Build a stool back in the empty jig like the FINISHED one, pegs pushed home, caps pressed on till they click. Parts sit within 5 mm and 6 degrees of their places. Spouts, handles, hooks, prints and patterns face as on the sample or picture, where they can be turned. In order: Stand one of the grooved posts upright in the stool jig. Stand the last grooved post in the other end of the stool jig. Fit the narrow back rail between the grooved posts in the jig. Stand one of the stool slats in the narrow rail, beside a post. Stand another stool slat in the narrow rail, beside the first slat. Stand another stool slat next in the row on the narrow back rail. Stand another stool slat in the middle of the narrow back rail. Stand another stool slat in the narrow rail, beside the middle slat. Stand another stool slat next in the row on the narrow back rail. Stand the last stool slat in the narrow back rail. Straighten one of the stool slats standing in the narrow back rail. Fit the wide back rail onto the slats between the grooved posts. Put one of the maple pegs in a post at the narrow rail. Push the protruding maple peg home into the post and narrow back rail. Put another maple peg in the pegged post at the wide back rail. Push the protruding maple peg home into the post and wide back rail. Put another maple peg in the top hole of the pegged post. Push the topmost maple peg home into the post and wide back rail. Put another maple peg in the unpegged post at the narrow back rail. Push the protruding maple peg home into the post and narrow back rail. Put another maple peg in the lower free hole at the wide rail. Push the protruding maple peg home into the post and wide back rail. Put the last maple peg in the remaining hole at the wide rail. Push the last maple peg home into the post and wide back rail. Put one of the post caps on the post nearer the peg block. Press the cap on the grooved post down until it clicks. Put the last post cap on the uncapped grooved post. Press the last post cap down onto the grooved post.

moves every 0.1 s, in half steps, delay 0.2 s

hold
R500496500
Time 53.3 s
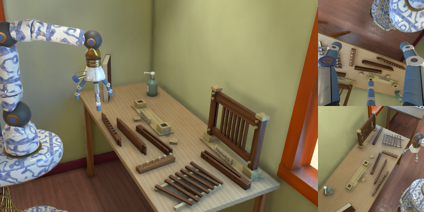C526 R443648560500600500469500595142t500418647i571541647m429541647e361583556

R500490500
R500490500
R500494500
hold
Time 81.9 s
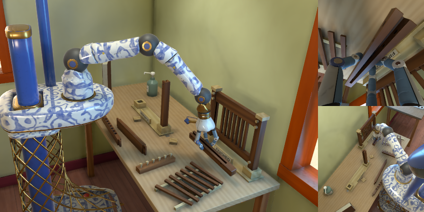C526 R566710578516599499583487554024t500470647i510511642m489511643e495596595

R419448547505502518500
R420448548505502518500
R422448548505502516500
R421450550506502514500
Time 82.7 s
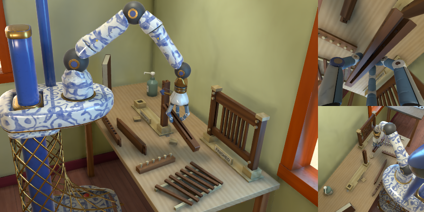C526 R531687600496600507585500552024t500470647i510511642m489511643e478566605

R427454562513502513500
R429456565515502514500
R432458569516504512500
R435460573519504512500
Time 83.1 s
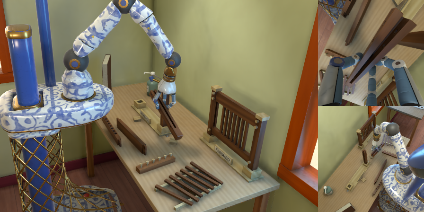C526 R514677614487598516586504551024t500470647i510511642m489511643e468556607

R436460575521504512500
R441464578523506512500
R446466582526506511500
R448470586528506512500
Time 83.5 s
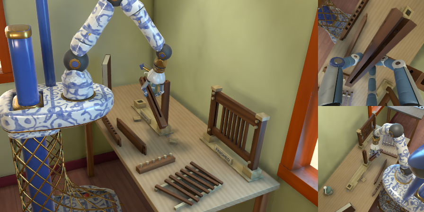C526 R500669630479594529587504549024t500470647i510511642m489511643e458549607

R453474590530504512500
R457478595530504511500
R461482597530504511500
R464488598532502512500e522514513
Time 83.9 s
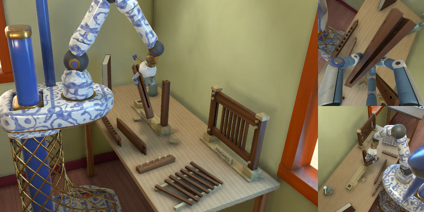C526 R488662649474584547589501546024t500470647i510511642m489511643e454547607

R471494599532500512500
R478500603530498511500
R484506604530498511500
R490514605530498511500
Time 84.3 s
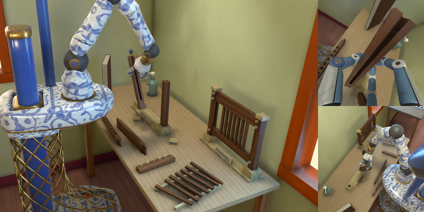C526 R480659671469569565589498545024t500470647i510511642m489511643e458549610

R497520606530496508500
R501524606530494508500
R501528606528496507500
R503530597526496506500
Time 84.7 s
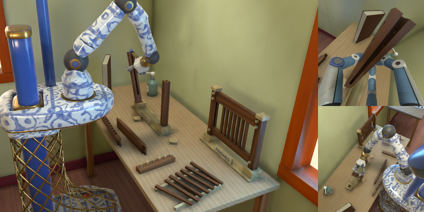C526 R477662694462552577588494547024t500470647i510511642m489511643e472560615

R502530586524498505500
R505528563519500503500
R503524535511500501500
R502518514
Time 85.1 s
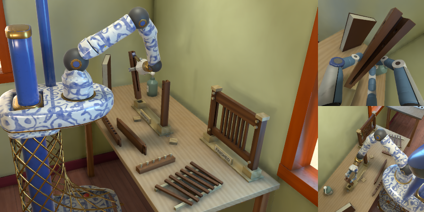C526 R478668715456535583586490550024t500470647i510511642m489511643e485578623

R502508505502500501500
hold
hold
R501500498500502500500
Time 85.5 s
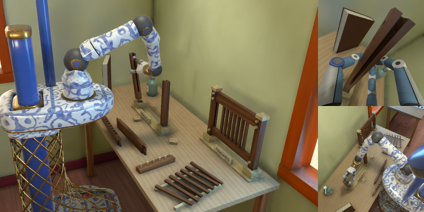C526 R478672720456530584586488550024t500470647i510511642m489511643e488585625

hold
R500498500
hold
hold
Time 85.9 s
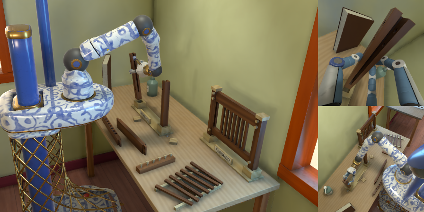C526 R478672720456530585586488549024t500470647i510511642m489511643e488585625

R502502501498502499500
R504506500496504496500
R504508500494504495500
R504508500496504496500
R504512500
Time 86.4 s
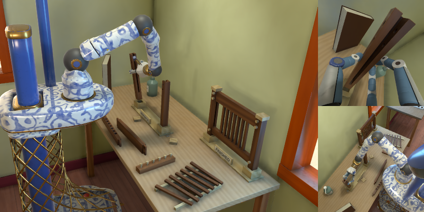C526 R479673720458532585587488548024t500470647i510511642m489511643e488585625

R502514501
R496510503
R490502502
R490498502
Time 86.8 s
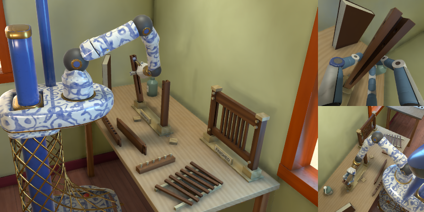C526 R479675721460535585588487546024t500470647i510511642m489511643e488586626

R493500501
R498504499499500502500
R508508497502500505500
R526512493504500513500
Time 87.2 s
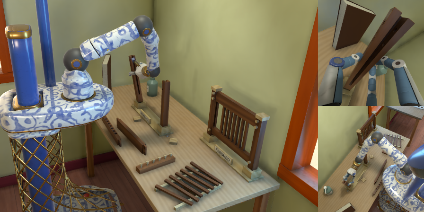C526 R478676721460535585588487546024t500470647i511511642m489511642e488586626

R538516487506500519500
R527512491504500513500
R511504496502500505500
hold
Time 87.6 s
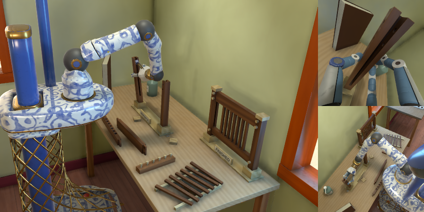C526 R482679720457529586588493546024t500470647i511511642m489511642e491592625

hold
hold
R504506497501500503500
R510512494503500508500
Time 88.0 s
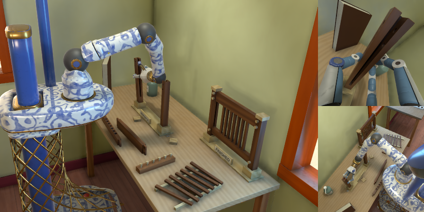C526 R484679719457527586588495546024t500470647i511511642m489511642e492594625

R517518493504500511500
R516520495504500509500
R511520496502500505500
R504518497501502503500
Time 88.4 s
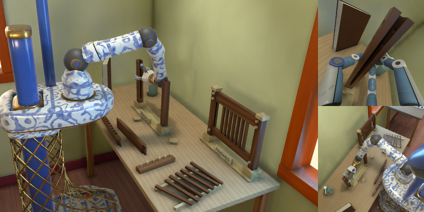C526 R486681718455523586589498546024t500470647i511511642m489511642e493598625

R500510500
R500504500500500500500m498482497
hold
hold
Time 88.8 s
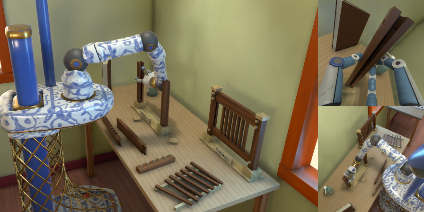C526 R487685718455521587589500546024t500470647i511510642m489511642e495603625

Rt500516494i500492498m500493498
Rt500501500i499500500m500500499
Rt500499500i501501500m499501500
Rt500499500i502501500m497501500
Rt500499499i503500500
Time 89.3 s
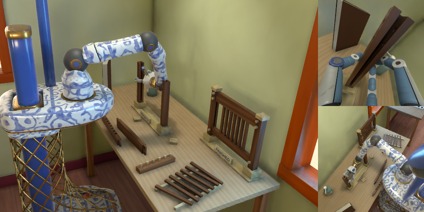C526 R487685718455521587589501546025t500469647i511511643m490511642e495603625

Rt500498499i503501500m496501500
Rt500493499i514506502m485506502
Rt500489499i520508503m481507503
Rt500493500m483506503
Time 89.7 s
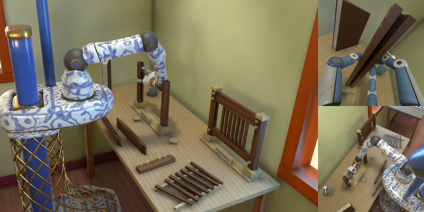C526 R487685718455521587589500546031t500466647i514512643m487512642e495603625

Rt500499500m489503502
Rt500503500i504501501
Ri502500501m497501501
hold
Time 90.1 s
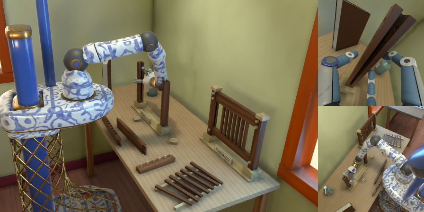C526 R487685718455521587589500546060t500457647i531519646m470518645e495603625

Rt500501500
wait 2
R504486493e496486503
R508470484496500498500
R513446478487498496500
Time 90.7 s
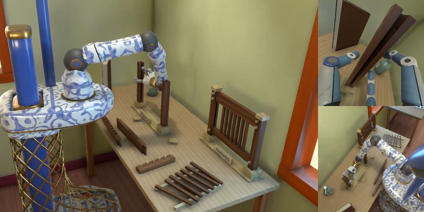C526 R487685718455521587589500546062t500461647i534520647m466519647e495603625

R518426473475496492500
R519414471469494491500
R521410472465494489500
R516416472465492489500
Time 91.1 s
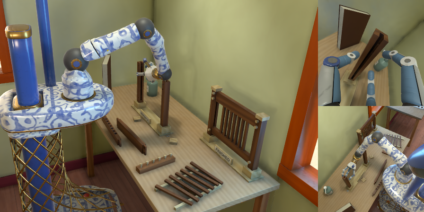C526 R490672712455534582588503547062t500461647i534520647m466520647e490588624

R507426472465492489500
R496444471465490489500
R483460471466486488500
R470478470468484488500
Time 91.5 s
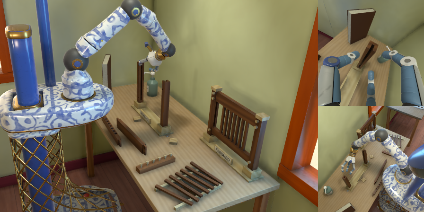C526 R493656706455557568586508550062t500461647i534520647m466520647e475567626

R460496469468482488500
R450514471470480489500
R441528471469478491500
R433540469469478491500
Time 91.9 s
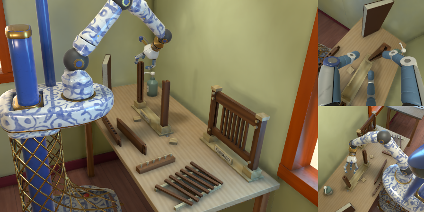C526 R487653699454574550582513556062t500461647i534520647m466520647e464558629

R427552471470480488500
R428564473471486486500
R433572478474492485500
R444572483479498483500
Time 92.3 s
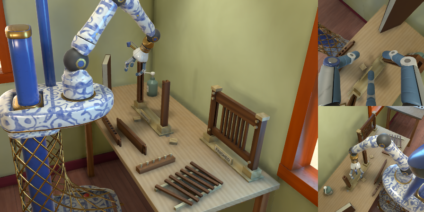C526 R471664691455587522573521565062t500461647i534520647m466520647e457555634

R454564488484502483500
R470548492489504486500
R484530496496502491500
R492514498
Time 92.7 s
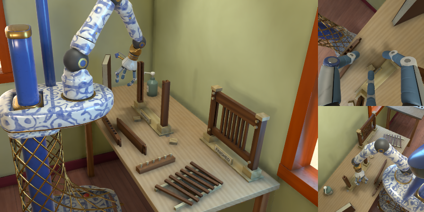C526 R459679688466594508575522562062t500461647i534520647m466520647e452556642

R496504498498500499500
hold
hold
hold
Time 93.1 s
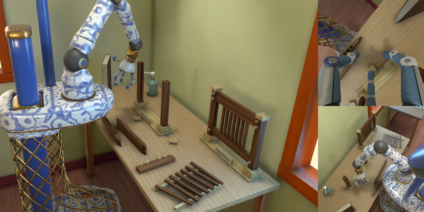C526 R458682687468595507576521561062t500461647i534520647m466520647e450557644

B499494500
B496485500
B493474500
B491465500
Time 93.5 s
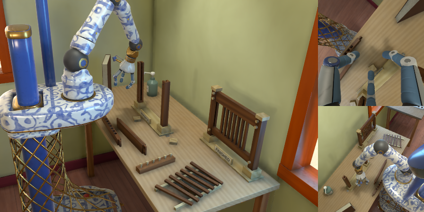C526 R458682686468595507576521561062t500461647i534520647m466520647e450557643

R501498498 B489458500
B488454500
B488452500
B489454500
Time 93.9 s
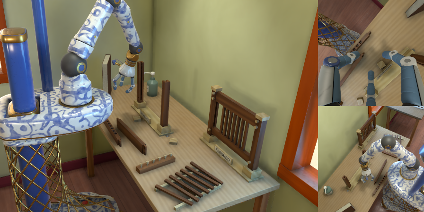C526 R459682669468595507576521561062t500461647i534520647m466520647e451557628

B489458500
B491464500
B493472500
B495482500
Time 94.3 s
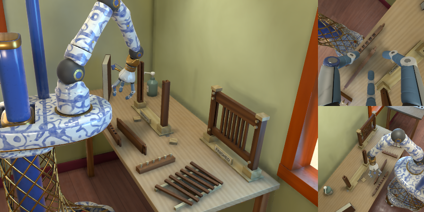C526 R461682649468595507576521561062t500461647i534520647m466520647e453556608

hold
hold
hold
hold
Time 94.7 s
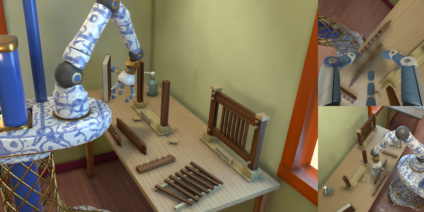C526 R461681642468595507576521561062t500461647i534520647m466520647e453556599

hold
R493514496497502496500
R485534495496506491500
R477560497495510484500
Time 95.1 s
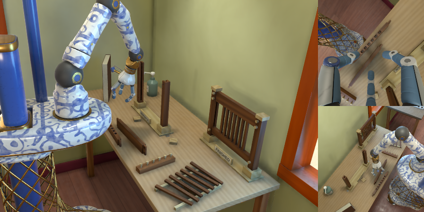C526 R461682643469595507577521561062t500461647i534520647m466520647e453556599

R469582500494516477500t500503500i498499500m502498500
R464596500494518472500t500505500i496498500m504497500
R464598500494518472500
R468590502495518475500t500505500i496497500m504498500
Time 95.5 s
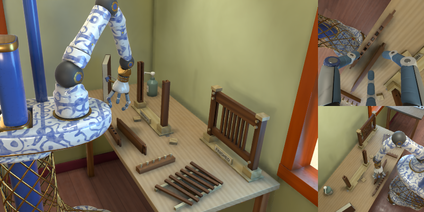C526 R455697642482598504584513552060t500462647i533519647m467519647e450561607

R474578503495514478500t500505500i496497500m504498500
R484556501498508486500i496497500m504498500
R493534501499504493500t500505499i493496498m507496498
R500516500t500501500i498499500m502499500
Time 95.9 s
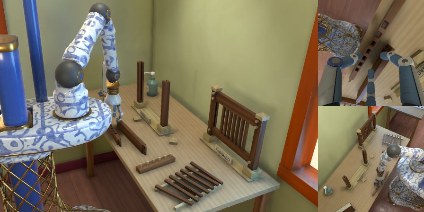C526 R449716643499600501591501542048t500469647i529516647m472516647e441573624

hold
hold
hold
hold
R497510501
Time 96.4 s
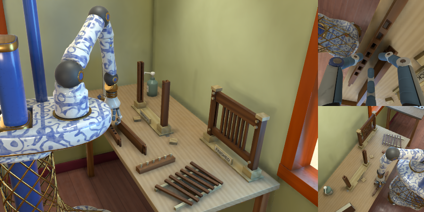C526 R449719643501600501591499541043t500471646i526514646m475514646e439577627

R495522502
R496530503
R499532502
R500528500
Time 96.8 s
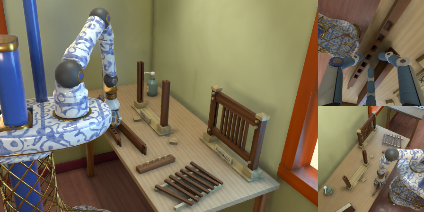C526 R448722643501600501591499541043t500470646i526514646m475514646e439579628

R500522500
R500512500
hold
hold
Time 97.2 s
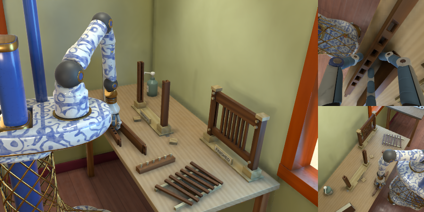C526 R448728643501600501591499541043t500470646i526514646m475514646e441585631

Rt500502500i498499500m502499500
Rt500508500i493496500m507496500
Rt500512500i490494500m510494500
Rt500512500i490494500m510494500
R500500500t500501500i494497500m505497500
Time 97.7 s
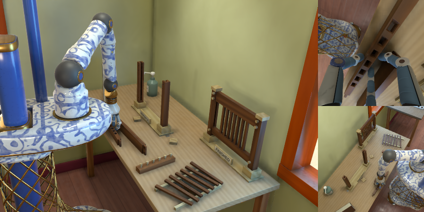C526 R448728643501600501591499541035t500475647i523513647m478513647e442585631

Rt500507495i491494494m509494494
Rt500516490i482488487m518488487
Rt500524486i478485482m523484482
Ri484486488m516486488
